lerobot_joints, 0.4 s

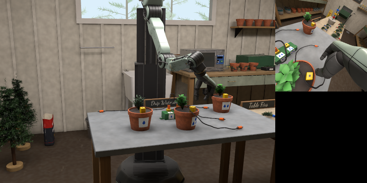R joints -19 32 71 33 -111 -79, 545 263 193, -13 -16 -98, -38 92 -10, 24, tips 19 26 149, 19 86 150, 8 52 89, -13 48 79. Torso joints 794. Base. Camera 1984 -127 543, -98 1 -21, 1 100 0
{"j1.pos": -19.2, "j2.pos": 32.4, "j3.pos": 70.8, "j4.pos": 33.1, "j5.pos": -111.0, "j6.pos": -79.0, "grip.pos": 21, "thumb_x.pos": 19.1, "thumb_y.pos": 26.1, "thumb_z.pos": 148.6, "index_x.pos": 19.5, "index_y.pos": 86.3, "index_z.pos": 149.7, "middle_x.pos": 8.4, "middle_y.pos": 52.4, "middle_z.pos": 89.0, "ring_x.pos": -13.4, "ring_y.pos": 48.3, "ring_z.pos": 79.4, "t1.pos": 793.9, "forward.pos": 0.0, "left.pos": 0.0, "turn_left.pos": 0.0}

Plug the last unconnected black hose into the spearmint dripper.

{"j1.pos": -16.4, "j2.pos": 34.2, "j3.pos": 65.7, "j4.pos": 35.6, "j5.pos": -111.1, "j6.pos": -99.3, "grip.pos": 21, "thumb_x.pos": 19.2, "thumb_y.pos": 25.9, "thumb_z.pos": 148.7, "index_x.pos": 19.2, "index_y.pos": 86.4, "index_z.pos": 149.7, "middle_x.pos": 8.3, "middle_y.pos": 52.3, "middle_z.pos": 89.1, "ring_x.pos": -13.5, "ring_y.pos": 48.8, "ring_z.pos": 78.6, "t1.pos": 793.9, "forward.pos": -0.1, "left.pos": 0.0, "turn_left.pos": 0.0}
